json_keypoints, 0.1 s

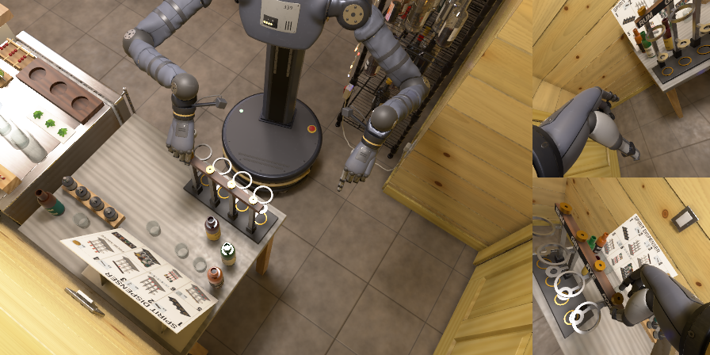R 619 -140 290, -1 -3 -100, 99 14 -1, 22, tips 15 21 124, 15 73 125, 6 43 74, -10 40 66, -21 39 60. L 521 340 242, 0 0 -100, -97 26 0, 72, tips 15 12 123, 16 -105 124, 7 -43 74, -10 -40 67, -22 -38 61. Base. Camera 1161 193 1463, -41 -7 -91, -26 96 4
{"right": {"points": [620.0, -136.9, 410.4, 598.1, -143.2, 290.8, 639.8, -137.2, 290.2], "thumb": [15.4, 21.0, 124.1], "index": [15.3, 73.0, 125.3], "middle": [6.0, 43.3, 74.2], "ring": [-9.6, 40.3, 66.0], "little": [-21.1, 38.8, 59.9]}, "left": {"points": [520.7, 339.7, 362.0, 476.5, 351.8, 242.0, 565.1, 327.9, 242.0], "thumb": [15.1, 12.3, 123.0], "index": [15.6, -105.5, 123.8], "middle": [6.5, -43.4, 74.5], "ring": [-10.1, -40.0, 67.1], "little": [-21.6, -38.4, 61.0]}, "base": [0.0, 0.0, 0.000]}

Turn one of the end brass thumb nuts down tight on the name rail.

{"right": {"points": [619.7, -136.6, 417.7, 584.9, -145.2, 298.1, 653.4, -134.9, 297.4], "thumb": [15.4, -1.1, 124.1], "index": [15.3, 94.1, 125.3], "middle": [5.8, 43.7, 73.8], "ring": [-9.7, 40.3, 66.2], "little": [-21.6, 38.9, 59.3]}, "left": {"points": [530.3, 327.4, 366.5, 487.0, 341.9, 246.5, 573.9, 313.3, 246.6], "thumb": [15.0, 12.0, 123.1], "index": [15.5, -105.6, 124.0], "middle": [6.3, -43.8, 75.0], "ring": [-10.1, -40.0, 66.2], "little": [-21.0, -38.5, 60.3]}}
